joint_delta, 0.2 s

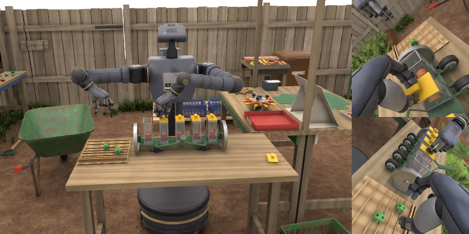R joints 88 82 -73 94 127 -93 -70, 422 -399 225, 0 0 -100, 3 100 0, 42, tips 15 18 124, 24 75 125, 6 75 125, -10 40 66, -21 39 60. L joints 87 18 -78 95 100 -65 -19, 462 -86 193, 1 -1 -100, 7 100 -1, 14, tips 14 -31 124, 23 -60 125, 6 -60 126, -10 -43 56, -22 -42 51. Torso joints 646. Base. Camera 2091 -179 750, -94 9 -33, 10 99 -1

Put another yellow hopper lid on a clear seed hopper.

R496502497503499506496499t500499500i500500500m500500500r500500500l500500499 L507500498499506501500517t501511500i500488501m500487500r500501502l501502504 T504 B500500500
